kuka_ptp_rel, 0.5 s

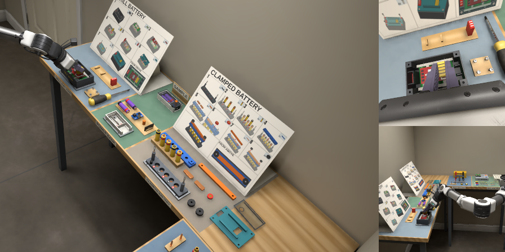R joints -57 91 89 117 -55 -67 118, 828 -21 73, 68 -6 -73, -8 -100 1, 15. Torso joints 563. Base. Camera 75 -1185 1111, 59 42 -69, 69 -70 17

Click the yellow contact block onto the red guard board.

PTP_REL {A1 0.21, A2 -1.02, A3 1.66, A4 -0.03, A5 1.64, A6 0.60, A7 -0.01}
GRIP(0.0)
